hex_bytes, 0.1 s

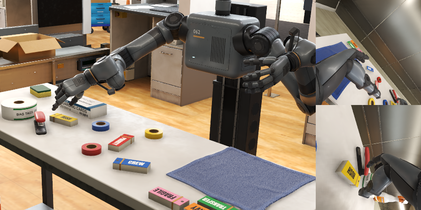R -341 588 1783, -55 76 35, -64 -12 -76, 48, tips 17 2 123, 28 90 125, 6 44 75, -13 41 67. L 295 371 1514, -96 19 20, 14 -29 95, 96, tips 17 13 122, 29 -106 124, 6 -107 125, -18 -107 121. Camera 662, 1 31 95, 100 -3 0

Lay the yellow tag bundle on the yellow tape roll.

84F7FF8478008008008E48008338008007CD8008008008008008008008008007FF800800800000800800800800800800800800800800800800
